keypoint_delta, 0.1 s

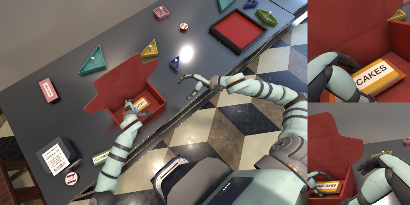R 127 637 327, -74 57 -34, -42 0 91, 69, tips 12 -2 105, 18 80 105, 3 80 105. L -98 787 299, 29 91 29, 63 5 -77, 66, tips 13 0 105, 17 -79 105, 4 -78 105. Base. Camera 826, -1 92 38, 100 1 0

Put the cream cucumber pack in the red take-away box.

R500500500t500500500i500500500m500501500 L500497500502501497496500504t500501500i500499500m500499500
